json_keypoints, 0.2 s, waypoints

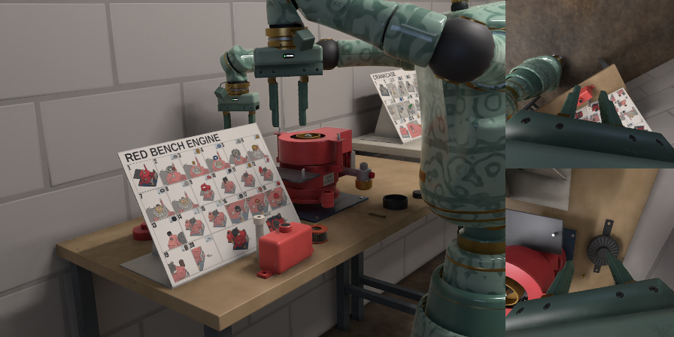R 615 -243 966, 0 0 -100, 96 -27 -1, 60. L 468 400 1111, 1 -1 -100, 100 10 1, 34. Base. Camera 458 1359 1263, 8 -97 -24, -100 -7 -5
{"right": {"points": [615.8, -243.3, 1086.2, 576.9, -232.1, 966.5, 653.8, -253.4, 966.0]}, "left": {"points": [467.4, 400.5, 1230.9, 495.2, 402.2, 1111.1, 441.0, 396.9, 1110.8]}, "base": [0.0, 0.0, 0.000]}

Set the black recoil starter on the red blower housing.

{"right": {"points": [627.6, -282.3, 1036.2, 589.6, -271.0, 916.1, 666.4, -293.0, 916.4]}, "left": {"points": [467.9, 399.9, 1231.2, 494.9, 402.2, 1111.2, 440.7, 396.9, 1111.2]}, "base": [0.2, -0.3, 0.001]}
